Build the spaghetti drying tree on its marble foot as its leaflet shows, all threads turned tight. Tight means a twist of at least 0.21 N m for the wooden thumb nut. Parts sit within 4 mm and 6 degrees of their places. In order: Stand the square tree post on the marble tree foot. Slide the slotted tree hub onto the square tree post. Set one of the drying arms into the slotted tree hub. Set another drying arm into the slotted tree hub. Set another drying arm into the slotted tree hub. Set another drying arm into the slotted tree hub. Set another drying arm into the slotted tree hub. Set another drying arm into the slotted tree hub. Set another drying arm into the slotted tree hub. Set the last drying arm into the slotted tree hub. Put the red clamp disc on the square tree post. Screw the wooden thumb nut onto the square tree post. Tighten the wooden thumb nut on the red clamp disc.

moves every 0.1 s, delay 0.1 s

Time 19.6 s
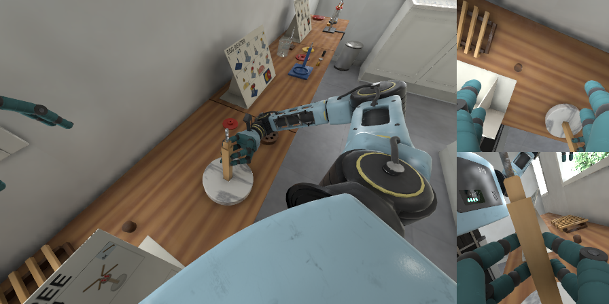C555 R500592312438490422423528557018t518481630i519516631m481526633r481493625e586552322 L411547287500600500519500598112t519566631i519434631m481434631r481566631e393506214

Ri503458469m503450469r503534469
Ri503458469m503450469r503534469
Ri503458469m503450469r503534469
Ri503458469m503450469r503534469
Ri503458469m503450469r503534469
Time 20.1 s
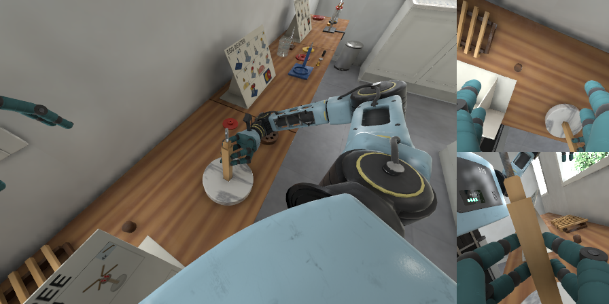C555 R500592312438490422423529557018t518482630i519516631m481526633r481493625e586552322 L411547287500600500519500598112t519566631i519434631m481434631r481566631e394506214

R500500499500500500500t500521492i502466479m502459480r502528478
Rt500507498i501487495m501485496r501511494
Rt500499500i500501500m500501500r500499500
Rt500497500i500503500m500503500r500497500
Rt500495500i500505500m500505500r500496501
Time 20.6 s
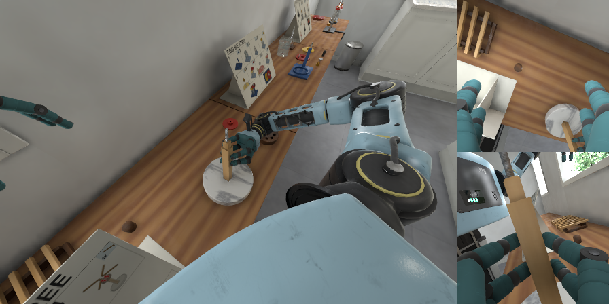C555 R500592312438490422423529557022t518480630i519518631m481528633r481491626e586552322 L411547287500600500519500598112t519566631i519434631m481434631r481566631e394506214

Rt500482500i500521499m500514498r500476504
Rt501482501i500521500r500471505
Rt501488501i500516500m500507499r500477504
Ri500506500m500501499
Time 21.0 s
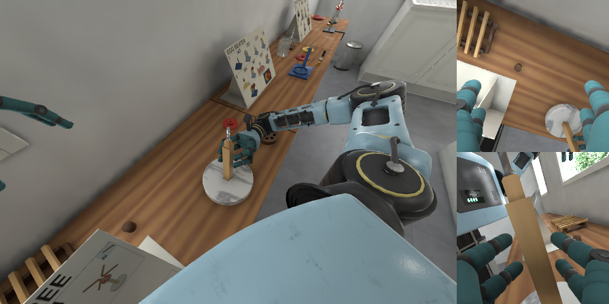C555 R500592312438490422423529557055t518463631i519535631m481540632r481470630e586552322 L411547287500600500519500598112t519566631i519434631m481434631r481566631e394506214

Rm500498499
Rr500498500
hold
Rm500499500
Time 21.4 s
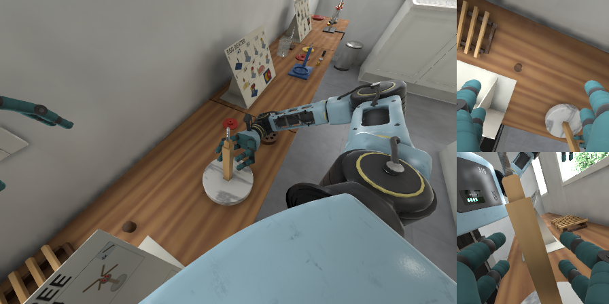C555 R500592312438490422423529557060t519462631i519538631m481539631r481463631e586552322 L411547287500600500519500598112t519566631i519434631m481434631r481566631e394506214

R500499499
R501499501
R506498508
R511498516
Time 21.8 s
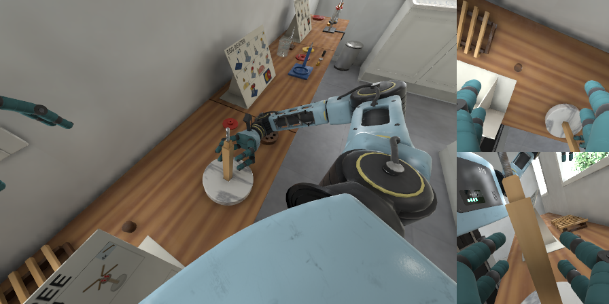C555 R500592313438490422423529557059t519462631i519538631m481538631r481463631e586552322 L411547287500600500519500598112t519566631i519434631m481434631r481566631e394506214

R514497523503497501500
R514496525507494502500
R509495524515488503500
R504494522522483504500
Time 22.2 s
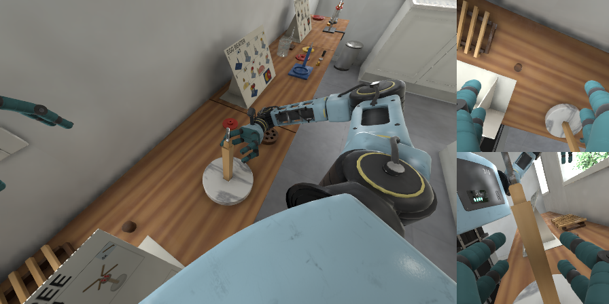C555 R505591321441493419421525556059t519462631i519538631m481538631r481462631e584552324 L411547287500600500519500598112t519566631i519434631m481434631r481566631e393506214

R497492520529478505500
R493491519534475506500
R490490517538473507500
R490490515540472507500
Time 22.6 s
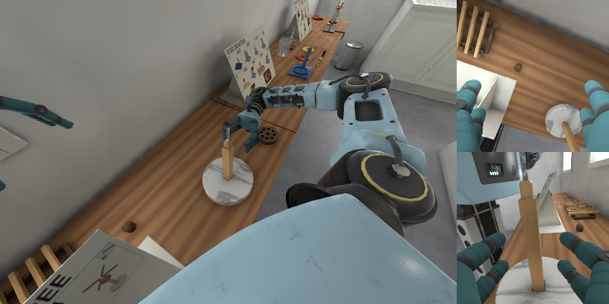C555 R505590328463520409408503538059t519462631i519538631m481538631r481462631e574548329 L411547287500600500519500598112t519566631i519434631m481434631r481566631e394506214

R489490514540473507500e477475509
R489490513540473507500
R488490512541474507500
R488490511541475506500
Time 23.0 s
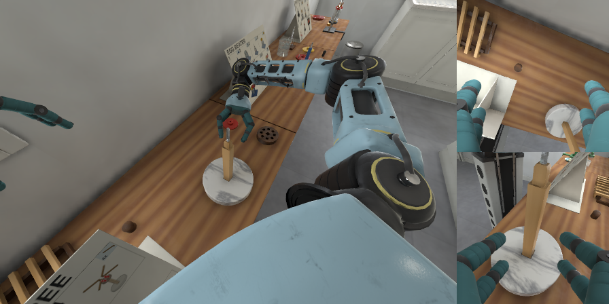C555 R502588333488559420401484504059t519462631i519538631m481538631r481462631e568540331 L411548287500600500519500598112t519566631i519434631m481434631r481566631e394506214

R488490511541476506500
R488490511541477506500
R488490511541477506500
R487491511539479505500
